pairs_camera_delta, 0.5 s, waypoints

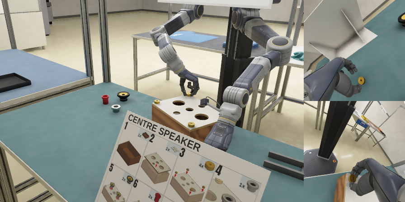R 181 -40 1319, -1 91 41, 99 -6 15, 18, tips 13 31 124, 24 65 125, 6 63 125, -10 41 57, -22 41 51. L 202 207 908, -1 91 41, 62 -32 72, 38, tips 15 -20 125, 24 -73 126, 6 -73 125, -10 -40 66, -21 -39 59. Base. Camera 1433, 1 -91 -41

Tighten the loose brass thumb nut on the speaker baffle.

R: position x=+0 y=+0 z=+0 rotation rx=+0.2 ry=+8.7 rz=+3.8 grip=-17 thumb thumb_x=+6 thumb_y=+33 thumb_z=-15 index index_x=-2 index_y=-15 index_z=-5 middle middle_x=-1 middle_y=-17 middle_z=-8 ring ring_x=-1 ring_y=+2 ring_z=+0 little little_x=+0 little_y=+1 little_z=+0 | L: position x=+0 y=+0 z=+0 | base forward=+0 left=+0 turn_left=+0.0
